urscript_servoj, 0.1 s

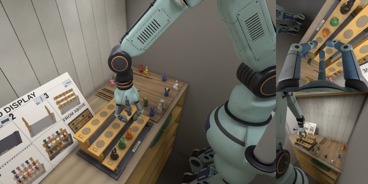R joints -33 27 105 1 48 23, 376 267 163, -11 1 -99, 98 15 -10, 27, tips 0 -22 147, 19 11 146, -19 11 146. Torso joints 309. Base. Camera 118 630 643, 40 -67 -62, -86 -51 0
servoj([-0.5752, 0.4681, 1.8367, 0.0245, 0.8425, 0.4064])
rq_move(206)
set_thumb([0.000, -0.022, 0.147])
set_index([0.019, 0.011, 0.146])
set_middle([-0.019, 0.011, 0.146])
set_torso([0.309])
set_base([0.000, 0.000, 0.0000])

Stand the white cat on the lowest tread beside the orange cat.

servoj([-0.4944, 0.3892, 1.9557, 0.0078, 0.7930, 0.4280])
set_index([0.018, 0.010, 0.146])
